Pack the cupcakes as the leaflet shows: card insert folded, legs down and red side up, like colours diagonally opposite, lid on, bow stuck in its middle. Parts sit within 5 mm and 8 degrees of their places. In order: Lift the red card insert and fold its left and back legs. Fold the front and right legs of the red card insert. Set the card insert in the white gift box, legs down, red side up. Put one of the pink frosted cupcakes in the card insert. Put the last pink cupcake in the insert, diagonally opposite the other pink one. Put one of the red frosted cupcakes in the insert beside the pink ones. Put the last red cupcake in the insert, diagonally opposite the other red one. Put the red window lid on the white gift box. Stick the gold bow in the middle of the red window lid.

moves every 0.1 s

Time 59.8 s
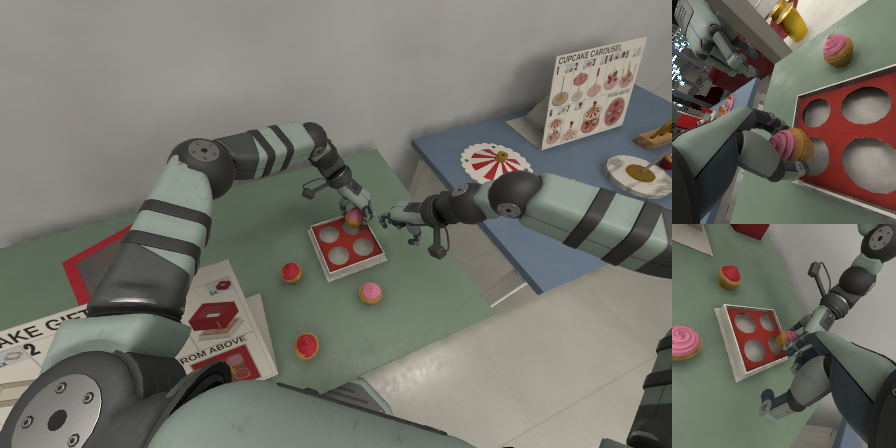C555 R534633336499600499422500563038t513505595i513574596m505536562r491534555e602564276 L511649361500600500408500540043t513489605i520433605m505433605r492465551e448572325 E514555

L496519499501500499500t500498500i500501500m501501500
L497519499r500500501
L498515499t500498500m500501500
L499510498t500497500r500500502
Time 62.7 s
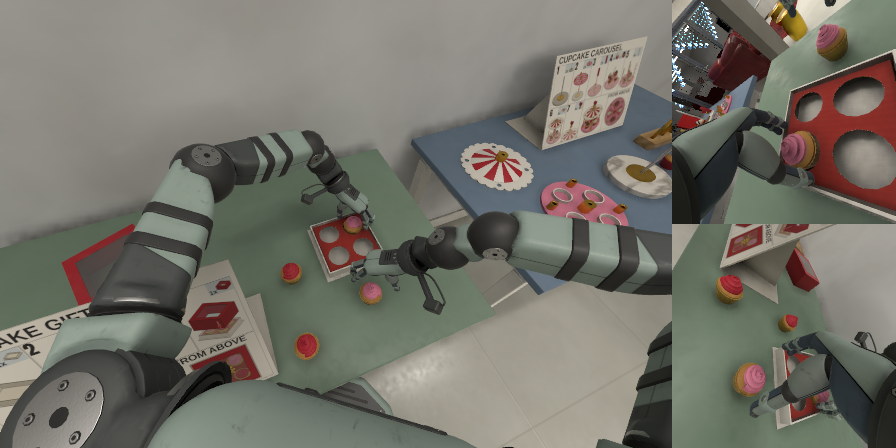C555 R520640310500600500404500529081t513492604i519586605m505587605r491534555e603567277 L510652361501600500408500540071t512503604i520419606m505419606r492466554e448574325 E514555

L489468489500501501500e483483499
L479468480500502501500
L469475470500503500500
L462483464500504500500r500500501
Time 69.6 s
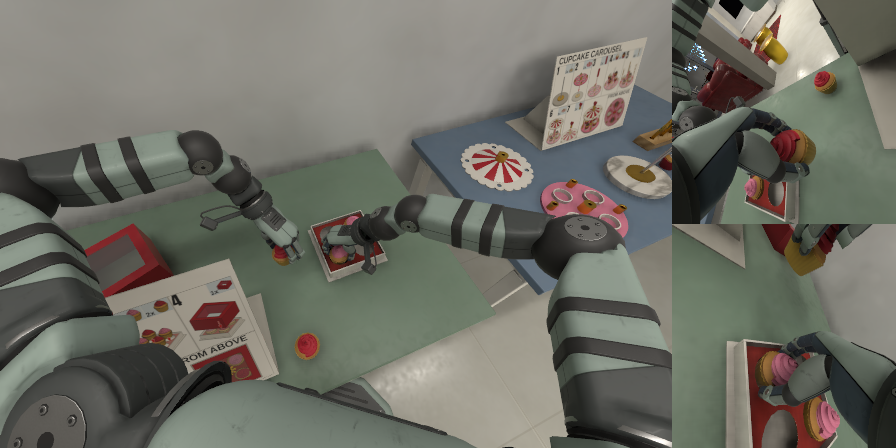C555 R500657336500600500409500541044t513510605i520567606m506567605r492534553e577578294 L469633325500600500415500553044t512491604i520434605m506434605r492465552e398563305 E514555

hold
Rt500505500 Lt501495500i500503500
Lt500495500
Rt500502500i500499500m500499500 Lt500496500r500500499
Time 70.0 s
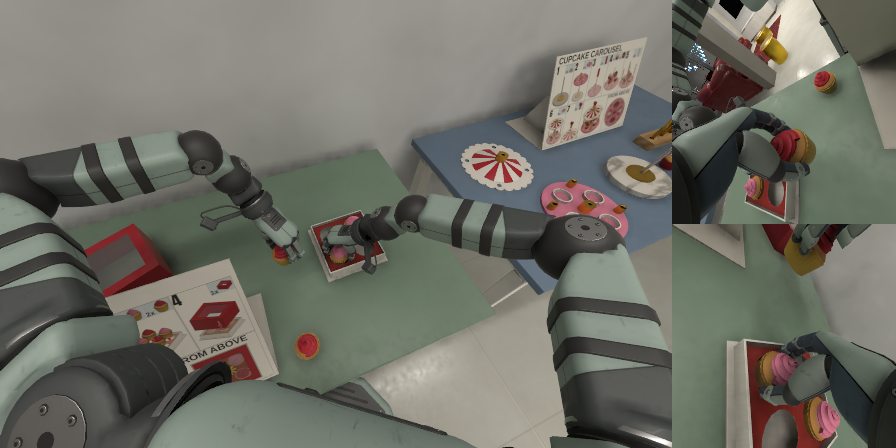C555 R501657336500600500409500541044t513511605i520567606m505567605r492534552e577578294 L469633325500600500415500553044t513491605i520434606m506434605r492465552e399563305 E514555

Rt500499500i499500500m500499500
R501499499i500501500m500501500 Lt500497500
Rt500499500 Li500502500
R500499499t500499500i500502500m500502500 Lr500500501
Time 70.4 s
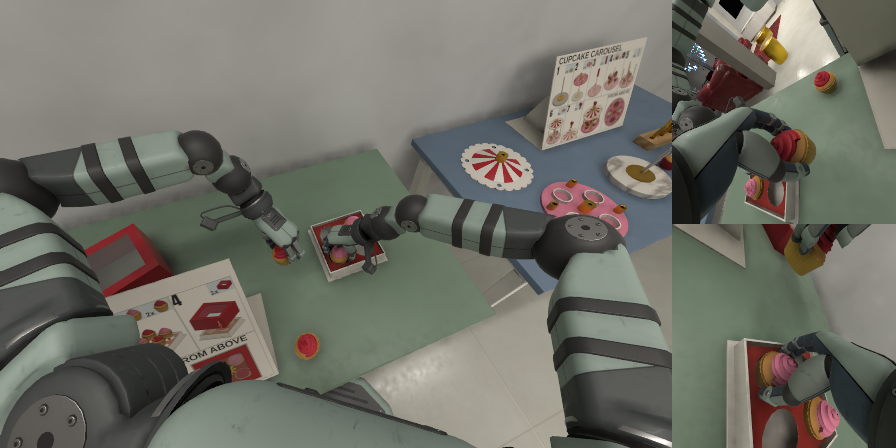C555 R501657336500600499409500541046t512509605i520568606m506568605r492534552e577578294 L469633325500600500415500553044t513491605i520434606m506434605r492465552e398563305 E514555

R500497499t500498500i500503500m500503500
R500494498t500494500i500508500m500507500r500500501
R500491498t500491500i500508500m500508500r500500502
R501486499t500494500
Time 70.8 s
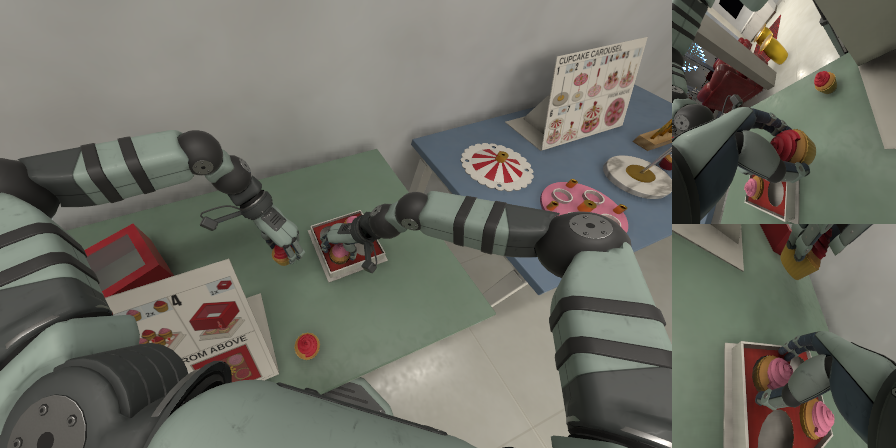C555 R500654336500600499409500541061t512502605i520576606m506575605r492534554e577577294 L469633325500600500415500553045t513491605i520434606m506434605r492465553e398563305 E514555

R501482499t500498500r500500502e502493500
R506473497500502500500e510489497 L505500503
R514464494500504500500 L510502509500499500500
R527464491500507500500 L519504519500497500500
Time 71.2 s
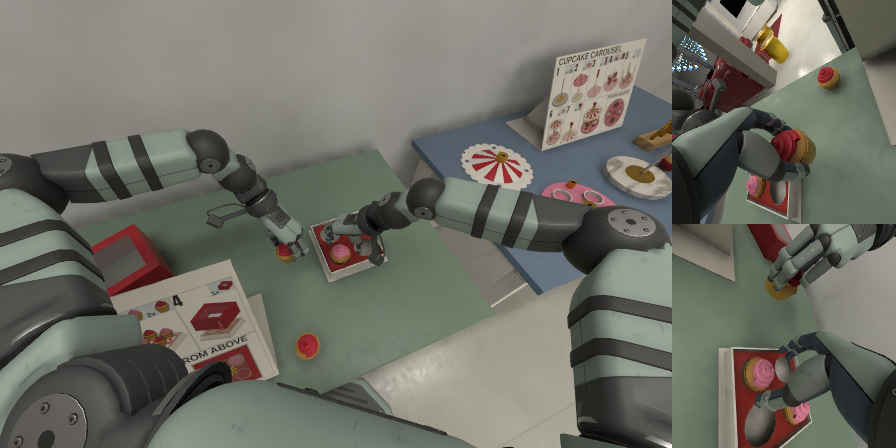C555 R505642335500600500410500544063t512501605i520577606m506577605r492534555e582571292 L472634328500600499414500552045t513491605i520434606m506434605r492465553e401563307 E514555

R540470487500510500500 L527505528500496500500
R549479484500512501500 L532508535501495500500
R551488484500512501500 L535511538501494500500
R543493485500510500500e533499472 L533515536501494500500
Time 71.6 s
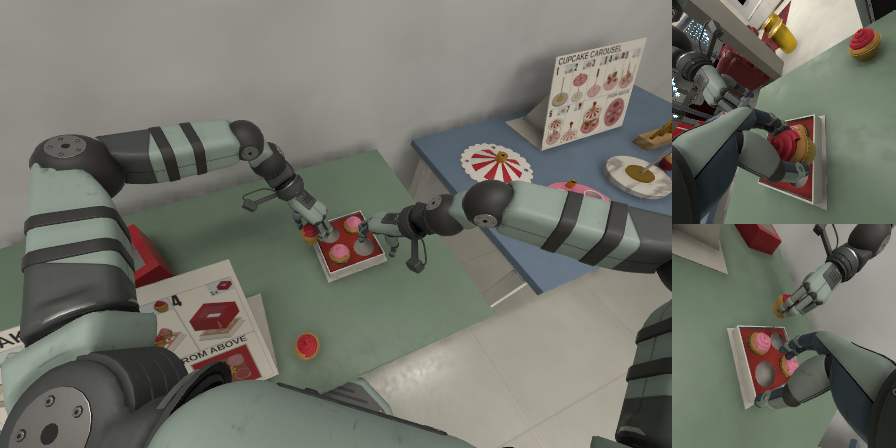C555 R524634329499600500419499559063t512501605i520577606m506577605r492534555e598565281 L485639344500600500411500545045t513491605i520434606m506434605r492465553e414564317 E514555

R530495489500507499500 L529519532501495499500
R515497494500504499500 L520519524500496499500
R504499498 L512515515500497500500
L505509506501498500500
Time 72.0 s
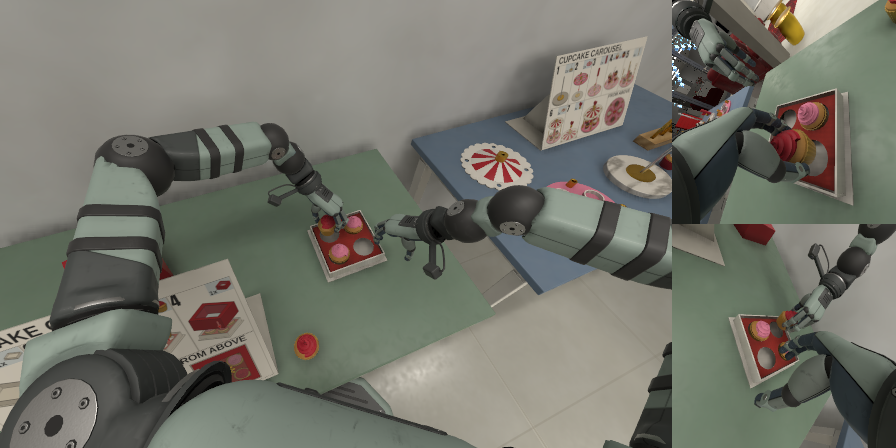C555 R530633327500600500423500563063t512501605i520577606m506577605r492534555e604564274 L493646353500600499408500540045t513491605i520434606m506434605r492465553e427568322 E514555

L501503501
R500499498
hold
hold
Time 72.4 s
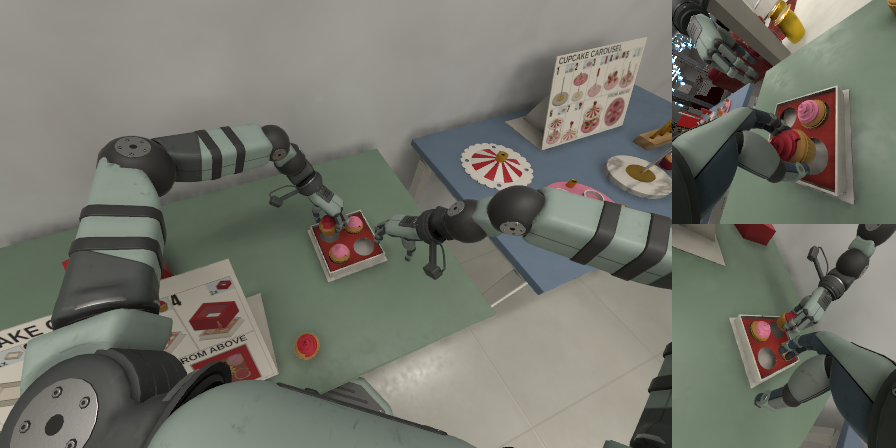C555 R530633327500600500423500563063t512501605i520577606m506577605r492534555e605564275 L494646354500600500408500540045t513491605i520434606m506434605r492465553e428569323 E514555

hold
hold
L499499499
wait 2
L500504499
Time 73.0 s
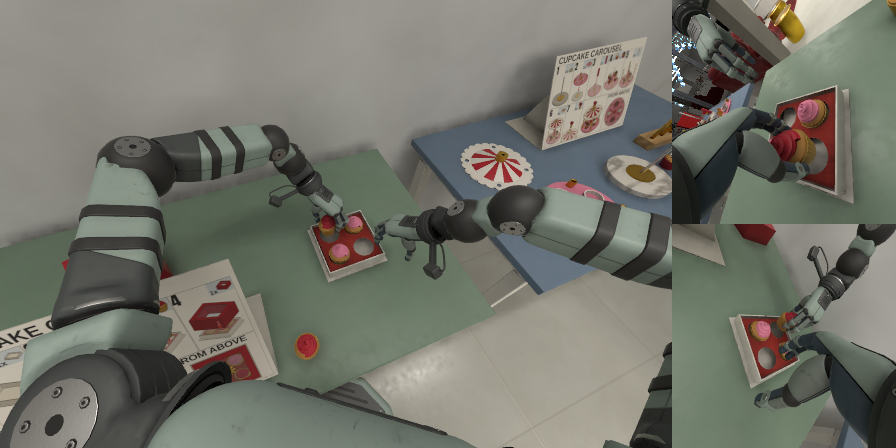C555 R530633327500600500423500563063t512501605i520577606m506577605r492534555e605564275 L493646354500600500408500540045t513491605i520434606m506434605r492465553e428569322 E514555

L501510499
L501516499
L501519500
L501518500e507515503
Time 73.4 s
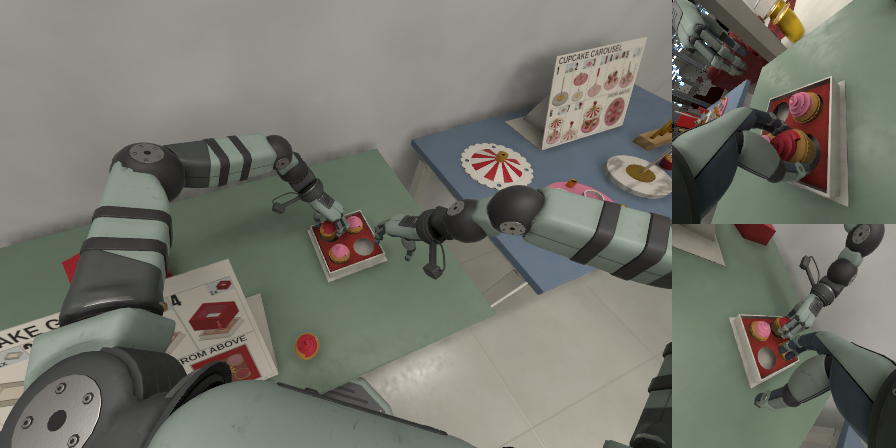C555 R530633327500600500423500563063t512501605i520577606m506577605r492534555e605564275 L494654354500600500408500540045t513491605i520434606m506434605r492465553e430572323 E514555

L500515499
L500509498
L500504498
hold
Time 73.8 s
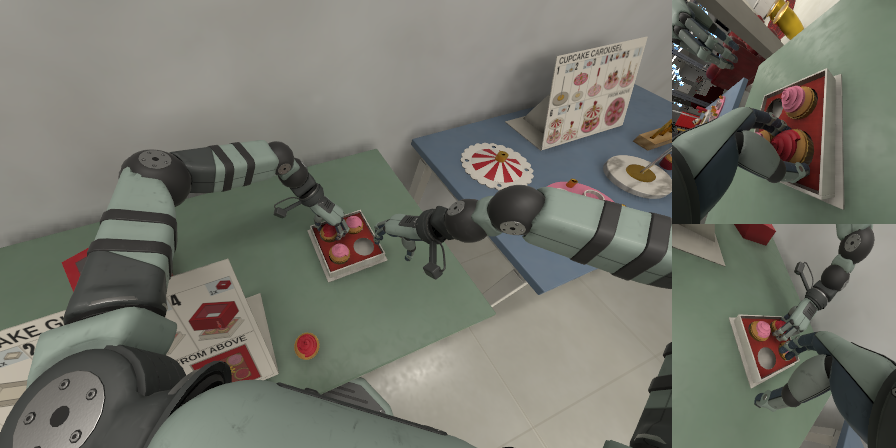C555 R530633327500600500423500563063t512501605i520577606m506577605r492534555e605564275 L494657354500600500408500540045t513491605i520435606m506434605r492465553e431575323 E514555

L500501498499500500500
L500501499
Lt500496500
R499500499t500497500i500503500m500503500 Lt500497500
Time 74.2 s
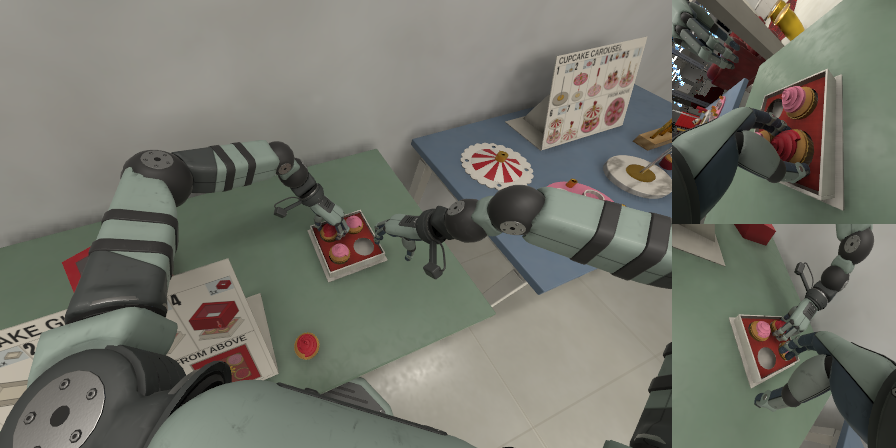C555 R530633327500600500423500563063t512501605i520577606m506577605r492534555e605564275 L494657354500600499408501540044t513491605i520435606m506434605r492465553e431576324 E514555

R496500495500497500500t500493500i500507500m500507500 Lt500499500i500501500m500501500
R492500491500494500500t500491499i500507500m500509500 L499500499t500501500i500499500m500499500
R485500485500490500500i500506499
R479500479500486500500 Lt500501500i500498500m500498500
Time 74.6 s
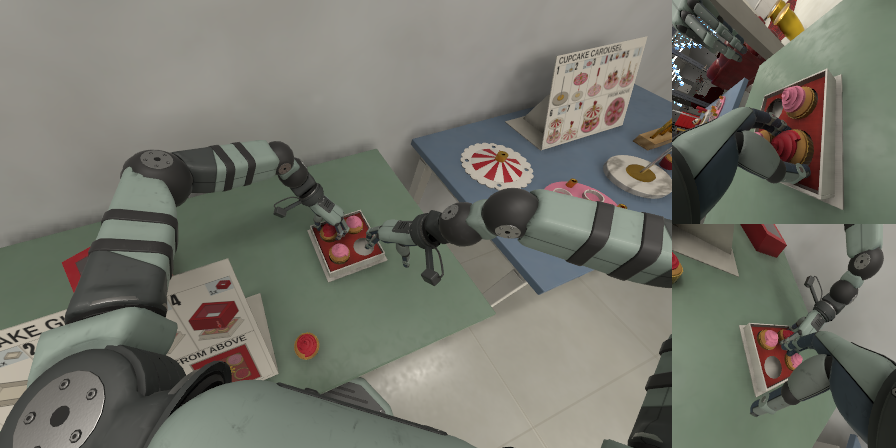C555 R526633323500600500416500554080t512493604i520585606m506586605r492534555e604564276 L494657354500600499408501540047t513493605i520434606m506433605r492465553e431576324 E514555

R475500475500483500500 L500499498t500501500i500498500m500498500
R474501473500482500500 L500497498t500503500i500496500m500496500
R474501473500481500500e489504511 L500494499t500507500i500490500m500491500r500500501
R474501473500481501500 L500490499t500507500i500490500m500491500r500501502
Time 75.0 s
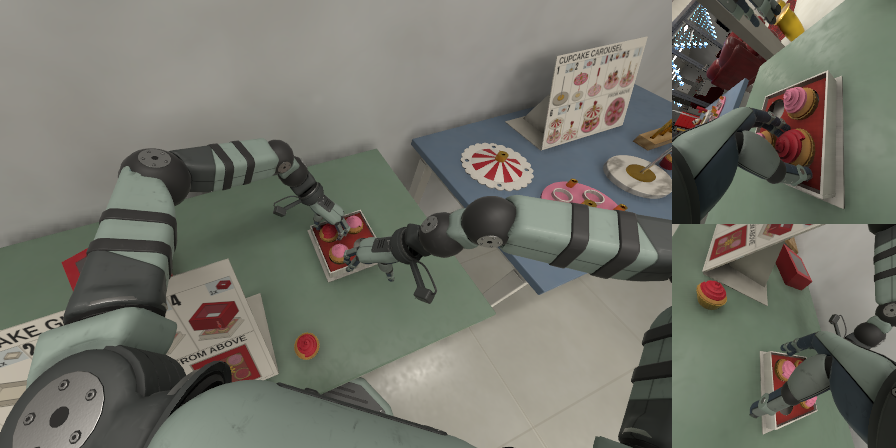C555 R514634311500600500404500529080t512492604i520583606m506586605r492534555e600564279 L494655354500600499408500540058t513497605i520427606m506427605r492465553e431575323 E514555

R474501472500482501500 L500487498t500504500i500494500m500494500
R474501473500482500500 L500484499t500500499m500498500r500501502
R473501473500482500500 L500477499t500498500r500500501
R473502473500482500500 L500469499
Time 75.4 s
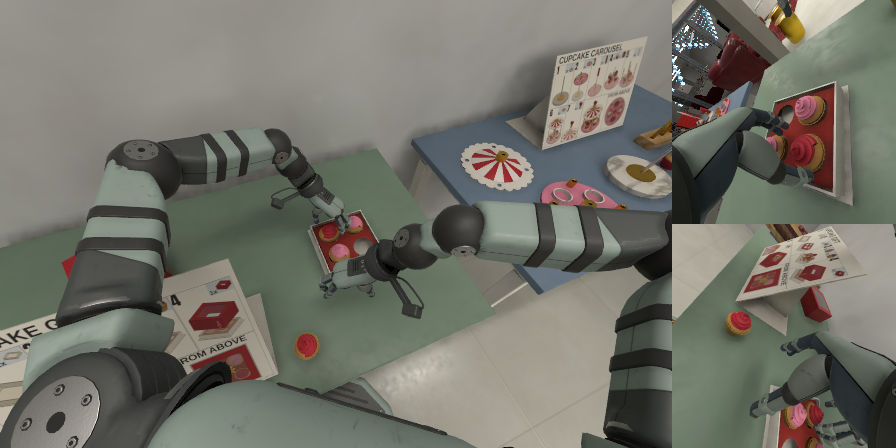C555 R503634300500600500400500502080t512492604i520583606m506586605r492534555e592563285 L494647354500600500408500540063t513499604i520423606m506423605r492466555e429571323 E514555

R474503473500481500500 L500465499
R474503473500481500500e475505515 L500465498
R474504473500482500500 L500472498
R475506474500482500500 L500481498
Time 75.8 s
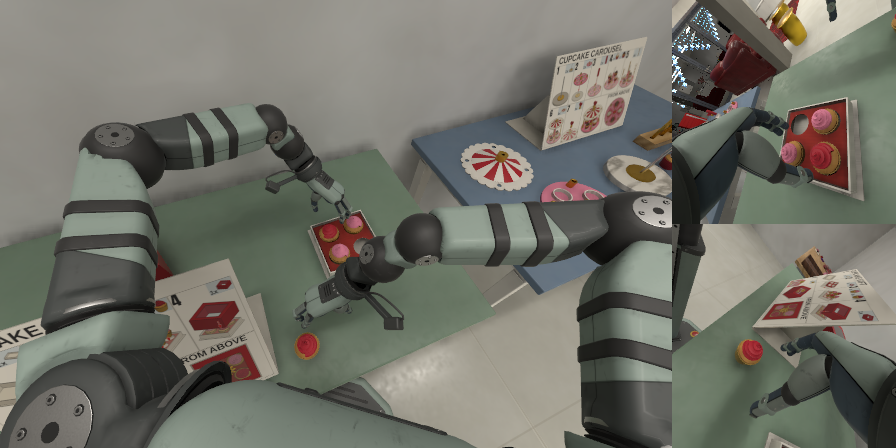C555 R491636289500600500403500474080t512492604i520583606m506586605r492534555e581565292 L494634354500600499408501540062t513498605i520423606m506423605r492466555e427563322 E514555

R477508476500483500500 L500490499
R479508478500484500500
R484507483500488500500
R490505488500492501500
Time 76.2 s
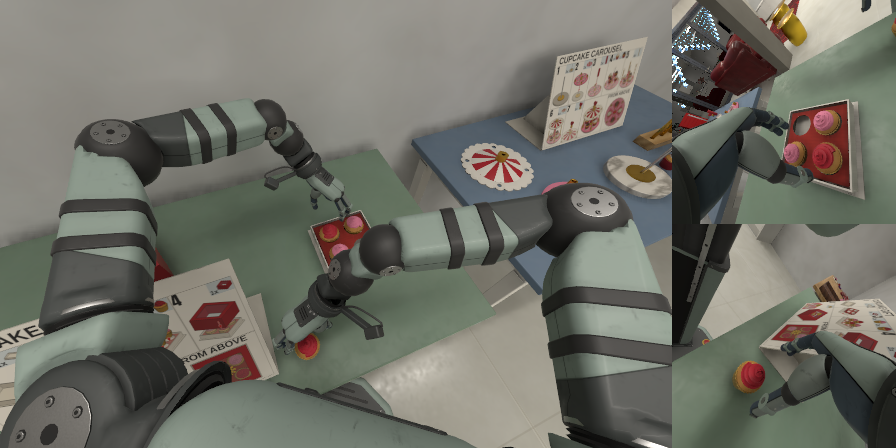C555 R483640281500600500411500455080t512492604i520583606m506586605r492534555e569566296 L494633354500600499408501540062t513498605i520423606m506423605r492466555e428562321 E514555

R496502493
R500500497500499500500
hold
hold
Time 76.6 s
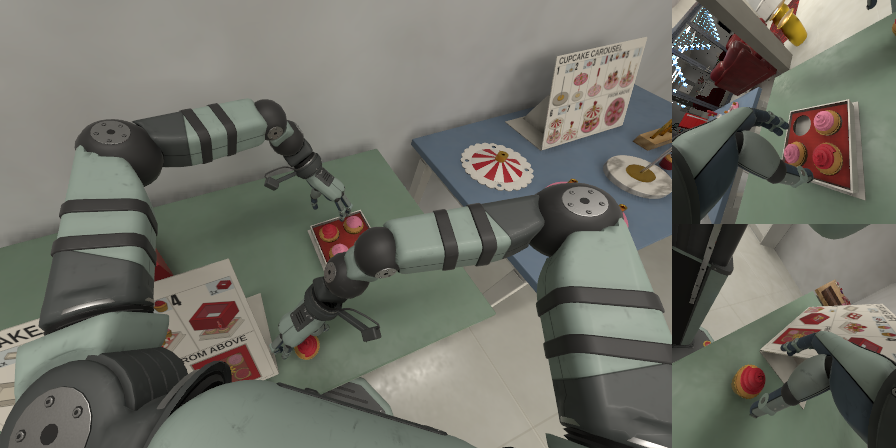C555 R483640280500600500412500453080t512492604i520583606m506586605r492534555e567566297 L494633354500600499408501540062t513498605i520423606m506423605r492466555e427562321 E514555

R501506500t500504501i500503499m500498500
R502515500t500507501i500499499m500495500
R503525500i500496499e501519502
R503531500t500504500i500495499m500495500e499523502
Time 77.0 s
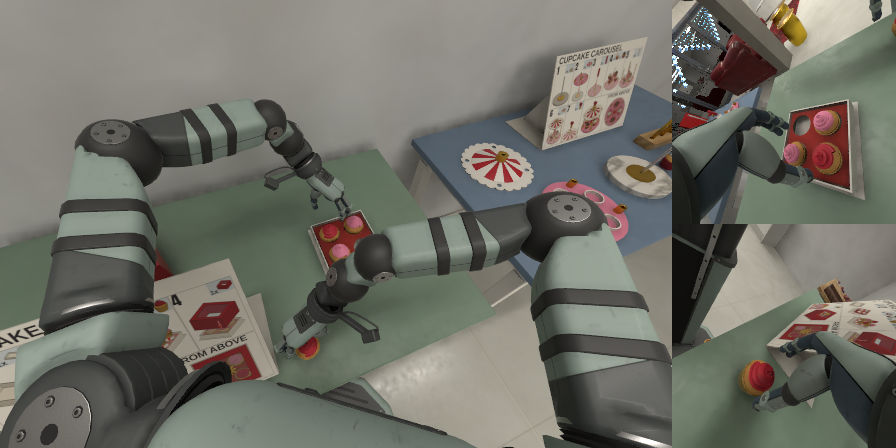C555 R483648280500600499412500453069t512498605i520579607m506582605r492534555e567570297 L494633354500600499408501540062t513498605i520423606m506423605r492466555e428562321 E514555

R502531500t500503500m500495500e499522502 Le502505502
R501526499t500503500i500501499e496518501
R501517499t500501500i500501500m500499500e499513500
R501508499t500505500i500498500m500498500r500500499
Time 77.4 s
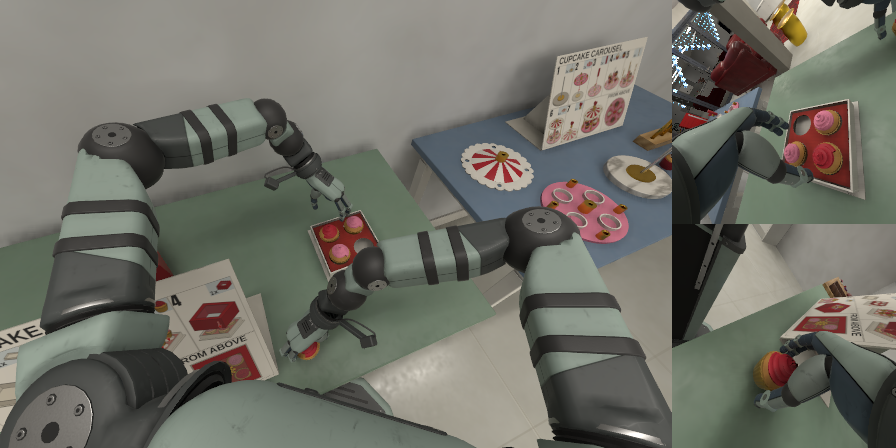C555 R483658281500600500412500453065t512501605i520578606m506578605r492534555e566578297 L494633354500600499408501540062t513498605i520423606m506423605r492466555e427562321 E514555

Rt500501500i500499500m500499500r500500501
Rt500502500i500498500m500497500r500500501
Rt500498500i500501500m499500500
Rm500501500
Rm500501500
hold
hold
R501500499
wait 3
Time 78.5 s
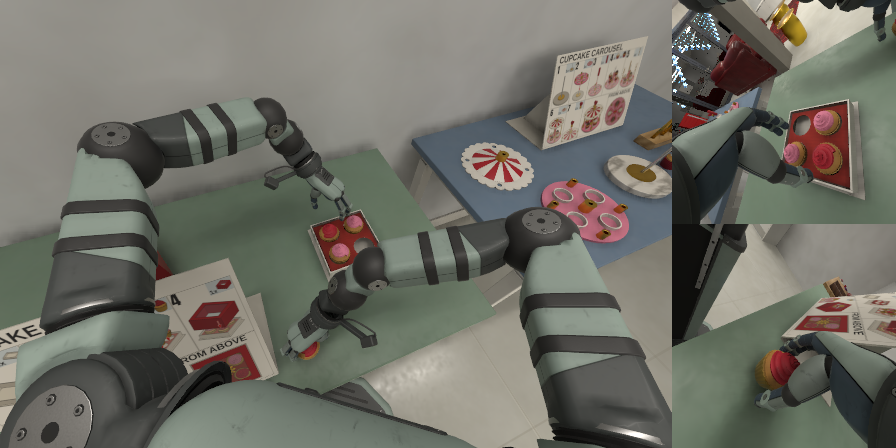C555 R484658281500600500412500453063t512501605i520577606m505577605r492534556e566578297 L494632354500600499408501540062t513498605i520423606m506423605r492466555e427563321 E514555

R501500498t500501500i500497500m500497500 L499497500500500498500
R501501498t500505500i500494500m500493500 L496494502499499495500
Rt500508500i500491500m500495500 L491490505497498492500
Rt500509500i500496500m500495500 L489486507496498488500
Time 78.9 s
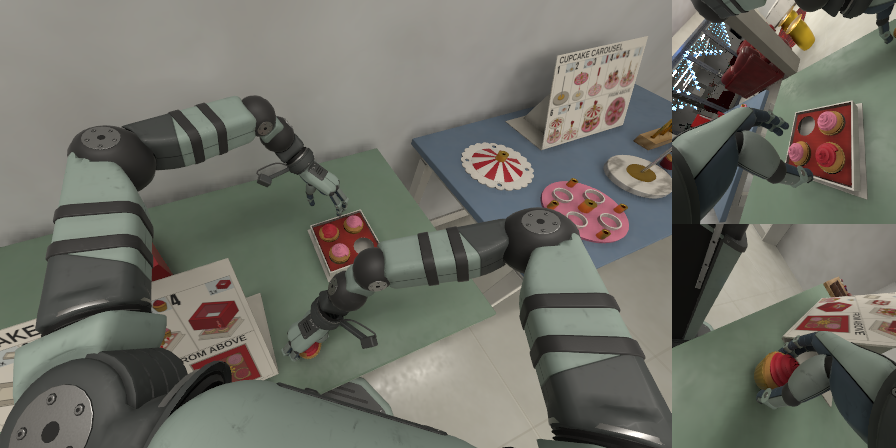C555 R484658281500600500412500453052t512507605i520570606m505572605r492534556e566579297 L491629356509599496408510538062t513498605i520423606m506423605r492466555e424563321 E514555

Rt500502500i500496500m500495500 L487484509495498485500
Rt500498500i500500499m500498500 L486483510494497485500
Rt500502500i500498500r500500499 L485482511494497485500
Rt501509499i500496500m500498499r500500497 L486482511494497484500
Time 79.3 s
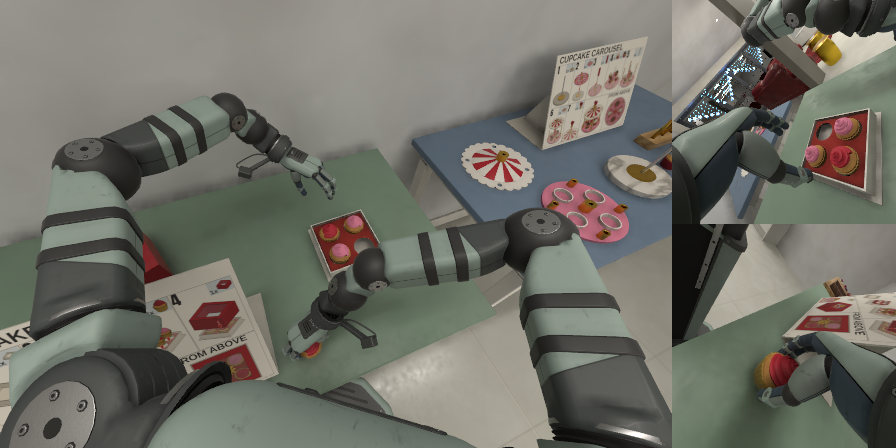C555 R484658281500600500412500453049t512507605i520569605m505570605r492534555e566579297 L486622361532594489412534532062t513498605i520423606m506423605r492466555e418567319 E514555

Rt501511499i500495500m500495499 L487484509495497485500
L488486508495498487500
R500496499t500510499i499492499m500491499r500500498 L491489505497499490500
R501490500500501500500t500510499r500500498 L494493503498499494500
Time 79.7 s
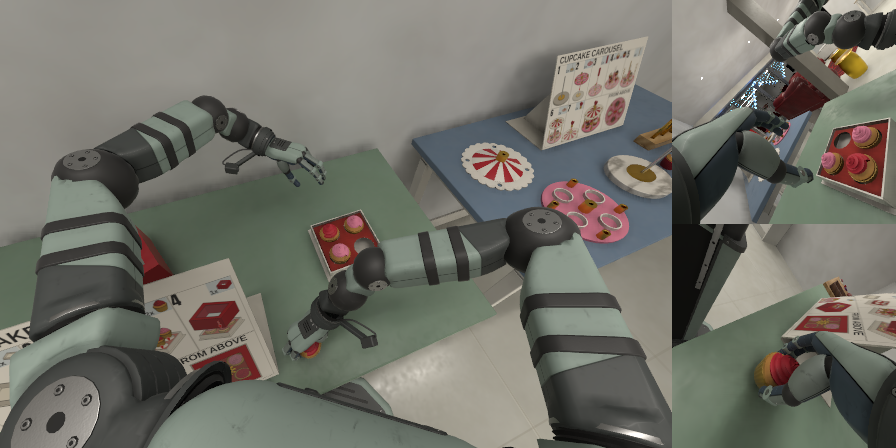C555 R484657281500600500412500453045t513510605i520567605m505568605r492534552e566578297 L482617364549586485418551527062t513498605i520423606m506423605r492466555e415570317 E514555

R503481502500502500500t500511499r500500498 L498496501499499497500
R507473505500504500500m500494499r500500498
R514470515500508500500
R521472525500512500500t500509499i500496500m500496499r500500498
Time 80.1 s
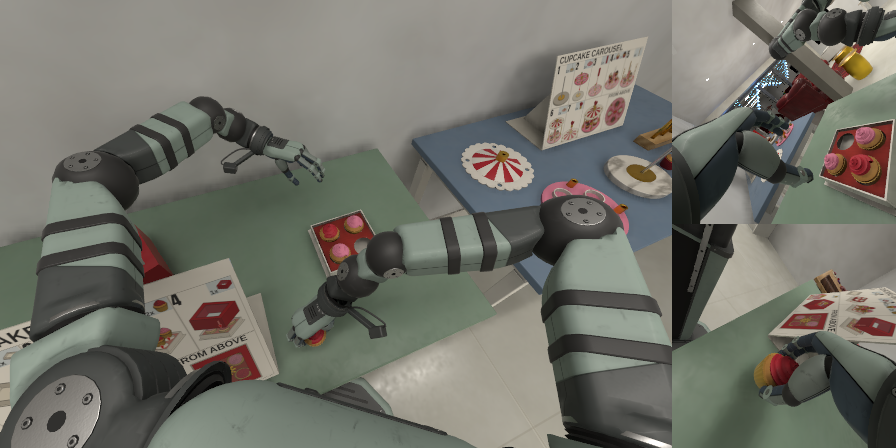C555 R488646286500600500408500461043t513511605i519565605m505566605r492534550e571571296 L481616365550585484419553526062t513498605i520423606m506423605r492466555e415571317 E514555

R528477534500516500500t500506499i500497500m500497499r500501498e536488488 L501499498
R533484539500519500500t499504500i500498500m500498500
R535491541500520500500t499502500i500499500m500499500r500501500
R534495542500519500500r500500502
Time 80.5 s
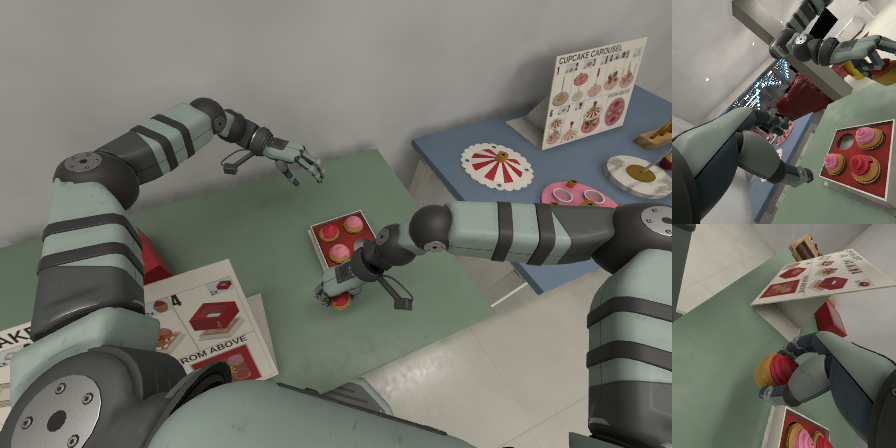C555 R501641303500600500401500488043t512510604i520565605m505567605r492535549e586567290 L481617365550585484419552526062t513498605i520423606m506423605r492466555e415571317 E514555

R532498544500519500500t500501500i501500500m500499500
R529500547501520500500r500500503e513504492
R525503548501519500500e508508496
R522506549500519500500t500502500i500499500r500500502
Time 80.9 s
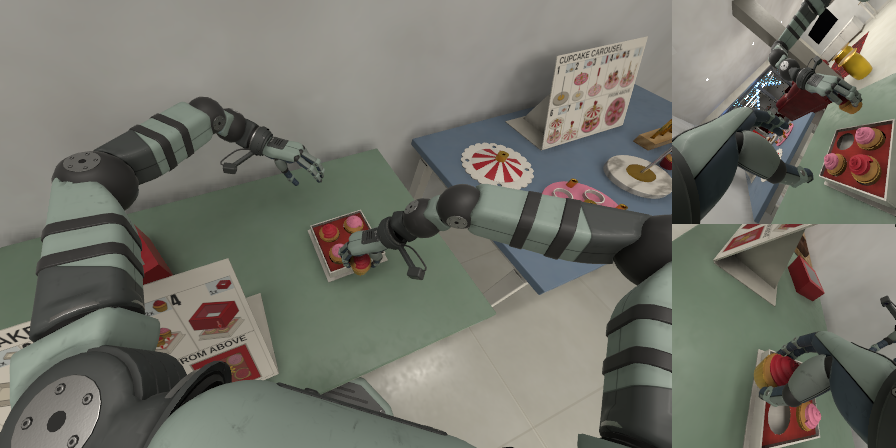C555 R513641324499600500401499517044t512510605i521566605m505567605r492535552e592567286 L481616365550585484419552526062t513498605i520423606m506423605r492466555e415571317 E514555

R516509547500518500500t501503500i499499500
R510510544501517499500t501505500i499498500m500497500
R505508534501513499500r500500499
R502505522501509500500i500497500
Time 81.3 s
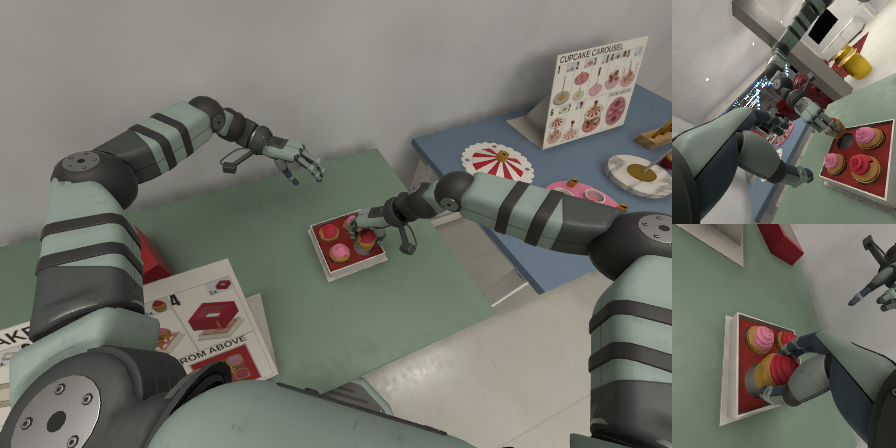C555 R517645341500600500408500538043t513510605i520566605m505567606r492535552e588570289 L481616365550585484419552526062t513498605i520423606m506423605r492466555e415571317 E514555

R501502510t500504500i500498500
Rt500503500m500498499
R501499498500500500500i500499500r500500501
Rt500502500
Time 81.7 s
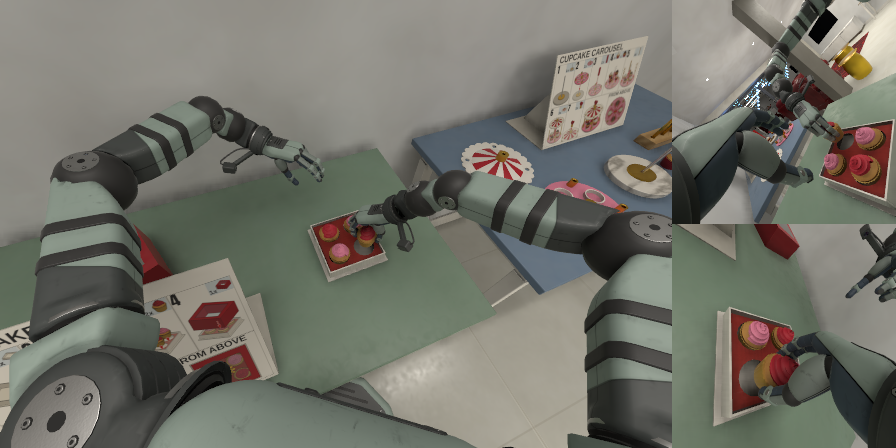C555 R517646343500600500409500541044t513510605i520565606m505566605r492535552e587571290 L481616365550585484419552526062t513498605i520423606m506423605r492466555e414571317 E514555

Rm500499500
Rr500499501
Rt500503500 L502499498
Rt500504500m500498500 L502499497
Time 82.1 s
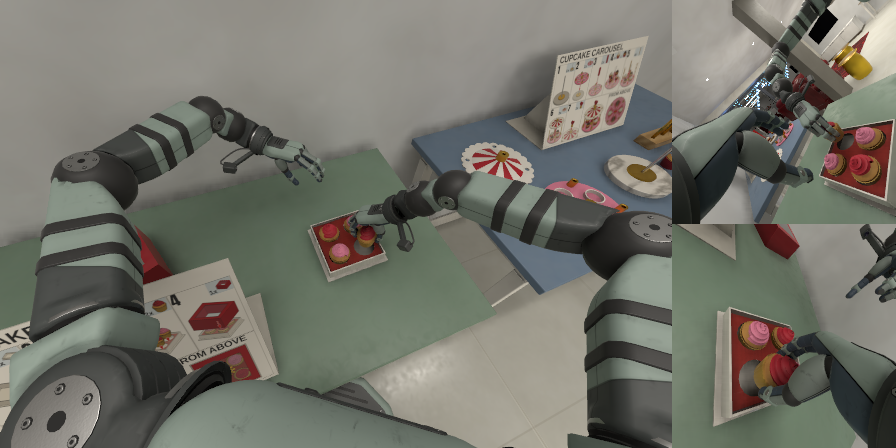C555 R517646343500600500409500541044t513510605i520565606m505567605r492534553e587571289 L481616365550585484419552526062t513498605i520423606m506423605r492466555e415571317 E514555

L502499497
Rr500500499
Rt500503500
hold
R501502499t500502500
R500506499r500500501
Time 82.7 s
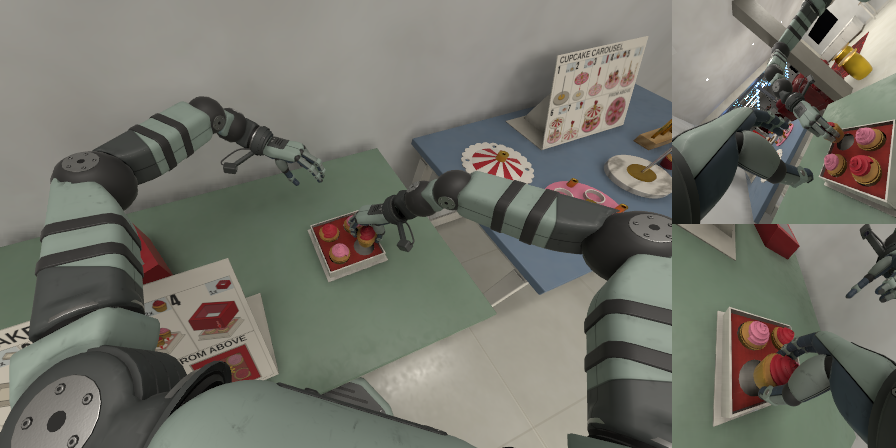C555 R518646343500600500409500541044t513510605i520565606m505567606r492534552e587571290 L481616364550585484419552526062t513498605i520423606m506423605r492466555e414571317 E514555

R500511498
R500516498t500503500e497516501
R501518498m500498499e497516502
R501516498t500504499
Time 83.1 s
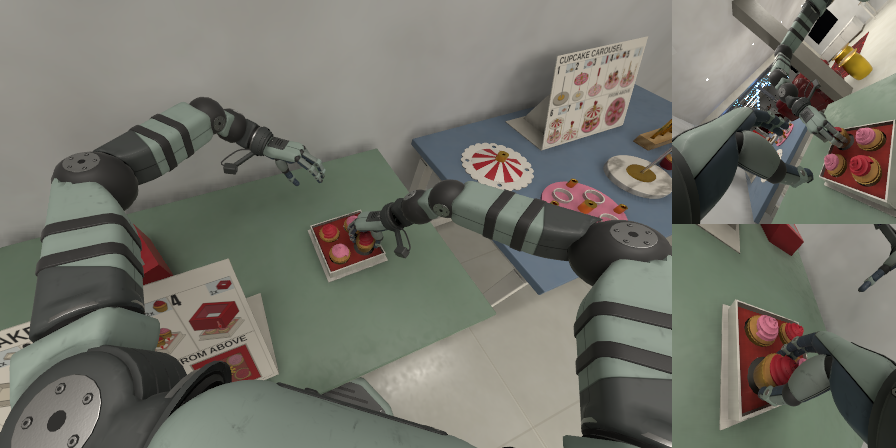C555 R517653343500600500409500541044t513509605i520565606m505567606r492534553e586577290 L481617364550585484419552526062t513498605i520423606m506423605r492466555e415571317 E514555

R501511498r500500499
R500507498i500498500
hold
Rt500503500
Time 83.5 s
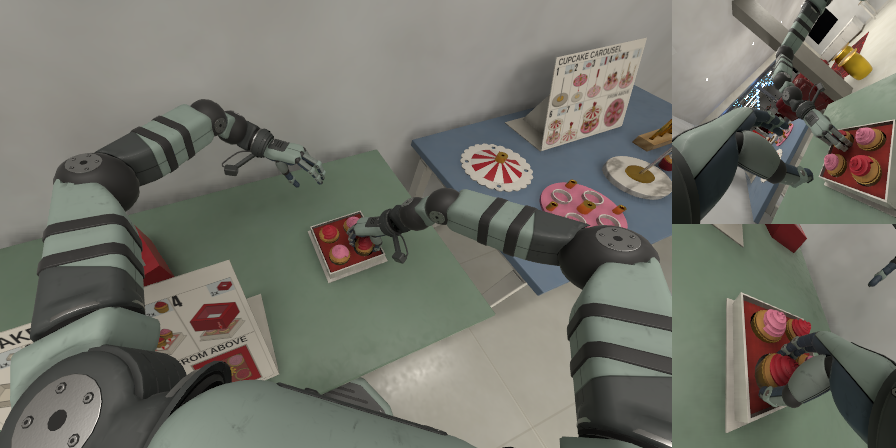C555 R517657343500600500409500541044t513510604i520565606m505567605r492534552e585579290 L481617364550585484419552526062t513498605i520423606m506423605r492466555e415572317 E514555

R501500498i500499500
Rt500502500m500499500r500500501
hold
Rt500501500i500499500
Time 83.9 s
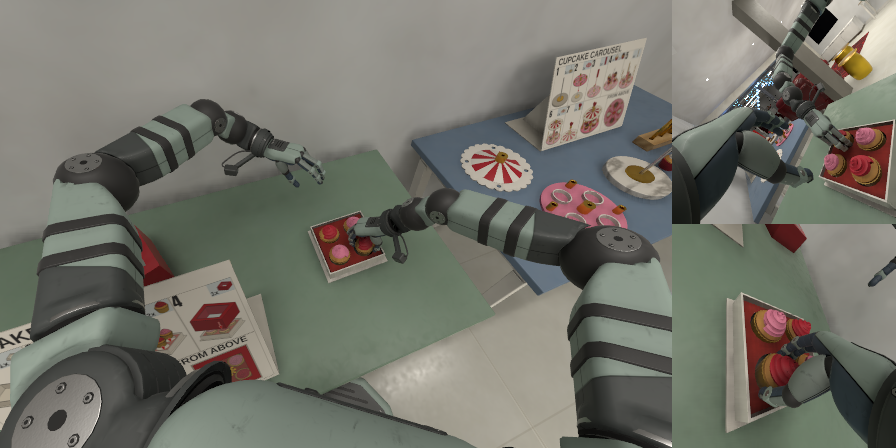C555 R517657343500600500409500541044t513509604i520565606m505567605r492534553e585579290 L481617364550585484419552526062t513498605i520423606m506423605r492466555e415572317 E514555

R501499499t500501500i500499500m500499500r500500499
Rt500499500i500501500m500501500r500500499
hold
Rt500499500i500502500m500502500
R500498499t500498500i500502500m500502500
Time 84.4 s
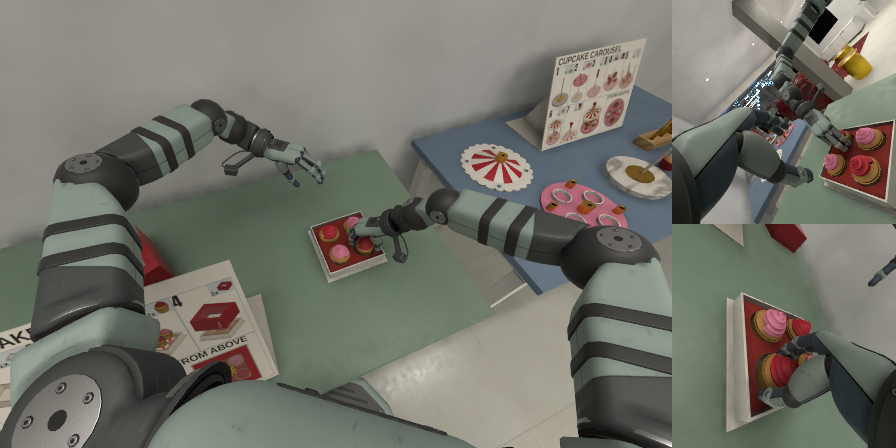C555 R517657343500600500409500541047t512508604i520566606m505568605r492534552e585579290 L481617364550585484419552526062t513498605i520423606m506423605r492466555e415572317 E514555

R500495499t500495500i500506500m500506500
R501491498t500491500i500510500m500508500r500500502
R501487498t500494500
R501484498t500498500r500500503
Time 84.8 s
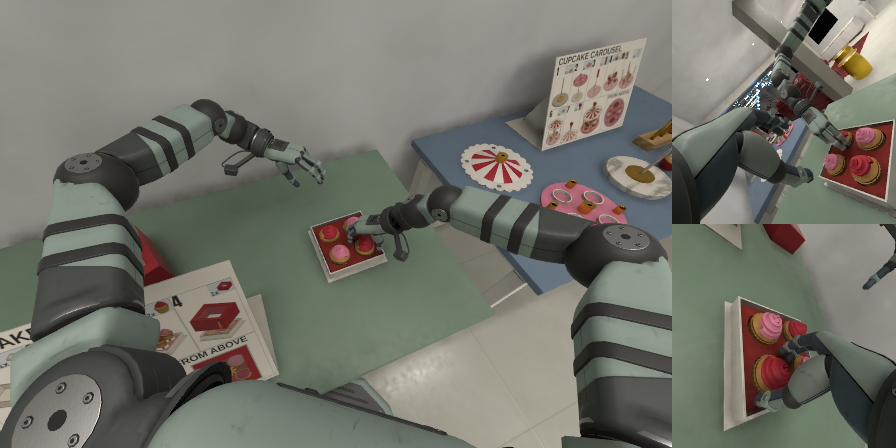C555 R517654343500600500409500541062t512501604i520575606m505576605r492534554e586577290 L481617364550585484419552526062t513498605i520423606m506423605r492466555e415572317 E514555

R503478500501501501500t500501500
R507469502503502503500
R514465505504504507500
R524468510506507510500e527498482
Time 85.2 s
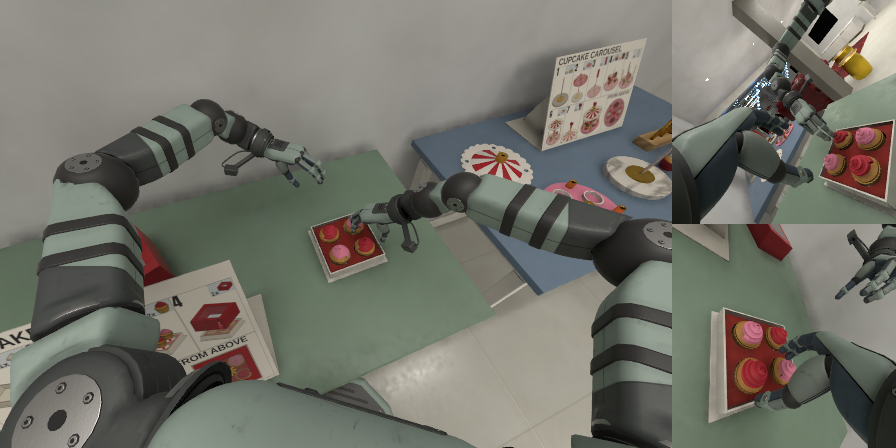C555 R520642344495600504410494544063t512501604i520577606m505577605r492534555e592571287 L481617364550585484419553526062t513498605i520423606m506423605r492466555e415572317 E514555

R531475514508508512500e530509478
R536481516509509514500e530511476
R539485517509509514500e527514477
R539488519509509514500
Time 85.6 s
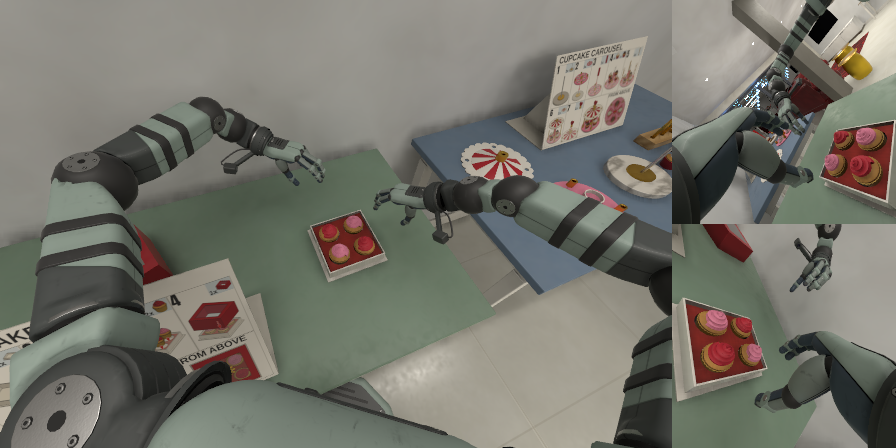C555 R534632352477596518420471553063t512501604i520577606m505577605r492534555e604574276 L481616364550585484419552526062t513498605i520423606m506423605r492466555e414571317 E514555

R538491518509509514500
R537491518509509513500
R531493514507508510500
R521495509505505507500
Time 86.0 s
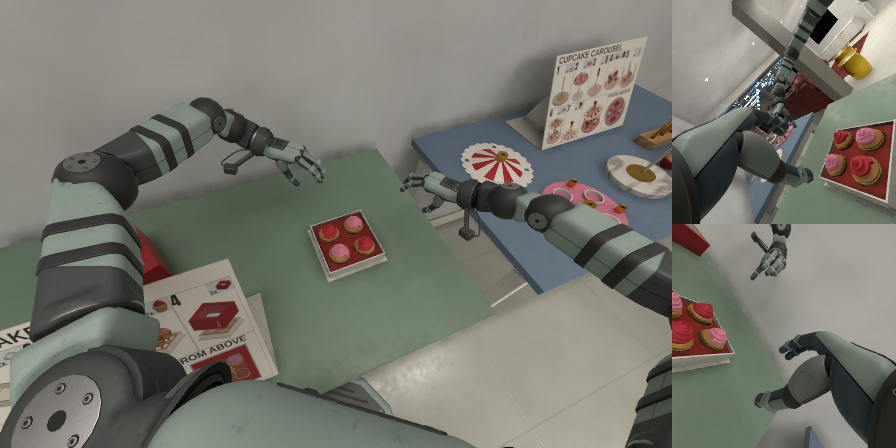C555 R549629361464587533434451557063t512501604i520577606m505577605r492534555e610581269 L481616364550585484419552526062t513498605i520423606m506423605r492466555e414571317 E514555

R512497505503503505500
R504499502
hold
hold
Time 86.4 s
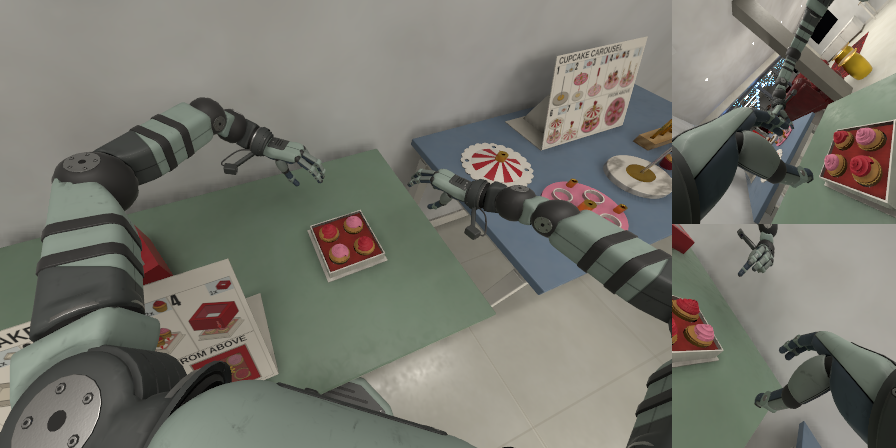C555 R552628363461585536438447558063t512501604i520577606m505577605r492534555e611582267 L481617364550585484419552526062t513498605i520423606m506423605r492466555e414571317 E514555

hold
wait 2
R499499498
hold
hold
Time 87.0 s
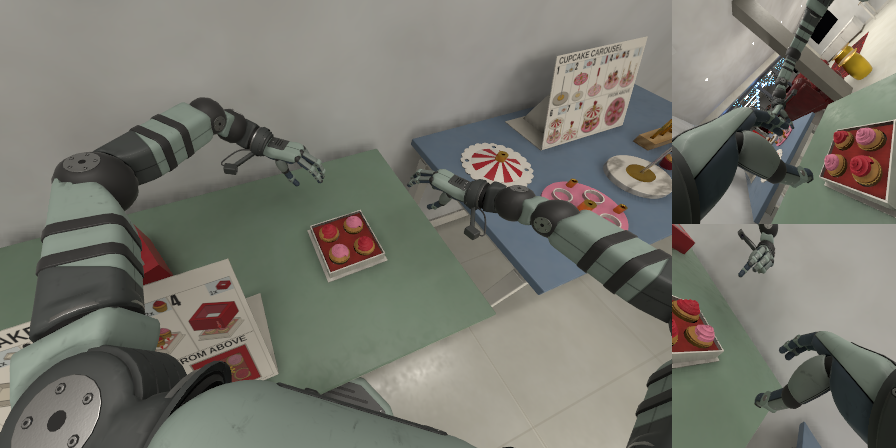C555 R552628362461585536438447558063t512501604i520577606m505577605r492534555e611582267 L481616364550585484419552526062t513498605i520423606m506423605r492466555e414571317 E514555

hold
B500502503
B498506511
B496512523
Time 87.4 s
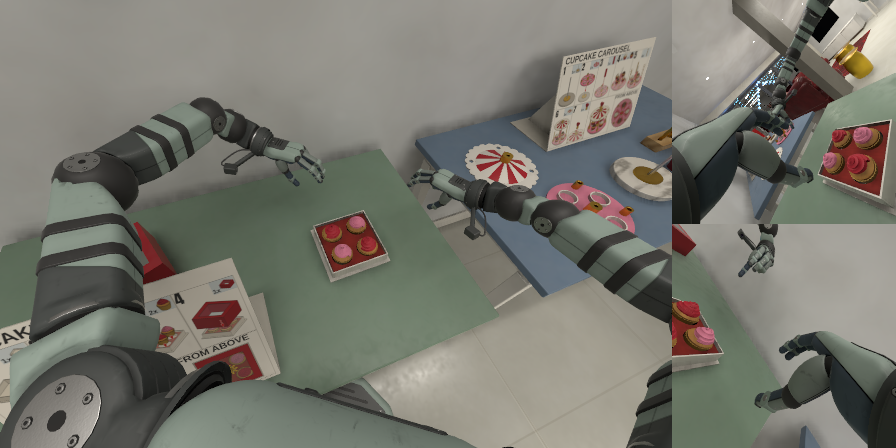C555 R551628362461585536438447558063t512501604i520577606m505577605r492534555e610582266 L481616364550585484419552526062t513498605i520423606m506423605r492466555e414571318 E514555

B494519535
B492526546
B490531556
B489534564
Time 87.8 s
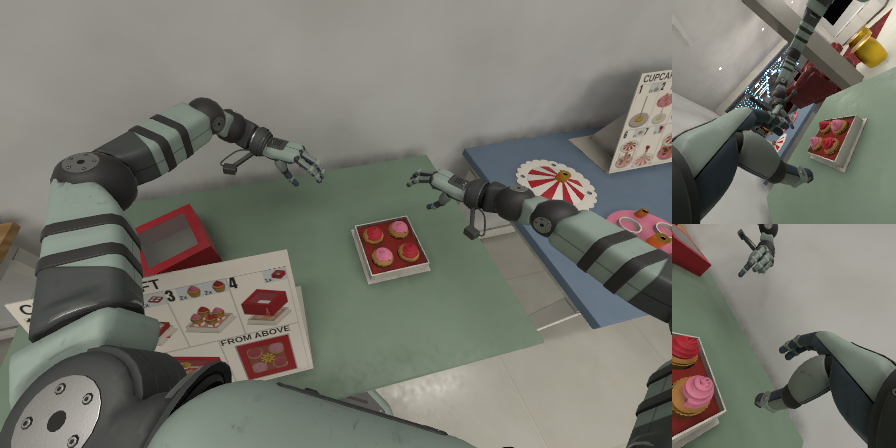C555 R551628362461585536438447558063t512501604i520577606m505577605r492534555e614582264 L481617364550585484419552526062t513498605i520423606m506423605r492466555e418571319 E514555

B488537569
B486540574
B485542577
B485542579
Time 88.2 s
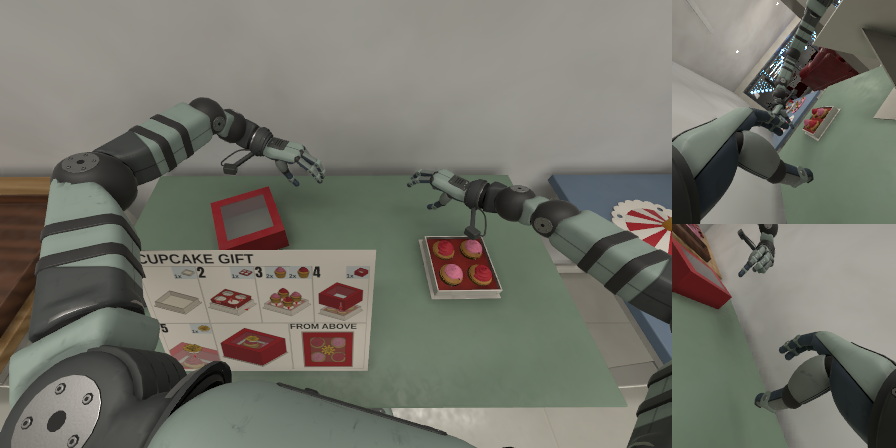C555 R552628362461585536438447558063t512501604i520577606m505577605r492534555e614582263 L481616364550585484419552526062t513498605i520423606m506423605r492466555e419571319 E514555

B486540576
B487539573
B488536567
B489532560
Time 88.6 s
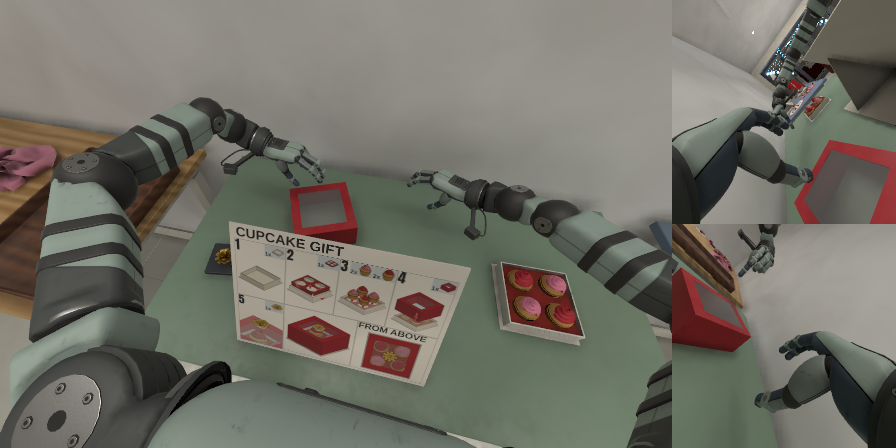C555 R552628362461585536438447558063t512501604i520577606m505577605r492534555e615582264 L481617364550585484419553526062t513498605i520423606m506423605r492466555e419571319 E514555

B491527550
B493522541
B495516530
B498509517
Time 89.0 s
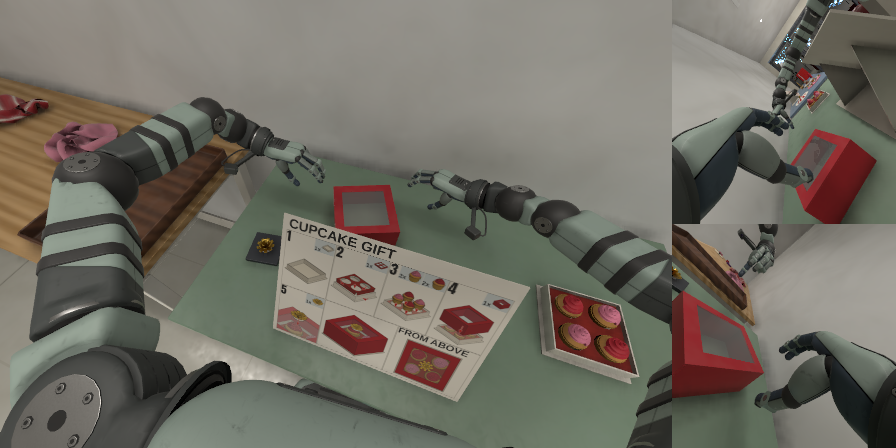C555 R553628362461585536438447558063t512501604i520577606m505577605r492534555e613582267 L482617364550585484419553526062t513498605i520423606m506423605r492466555e417571318 E514555

hold
hold
hold
hold
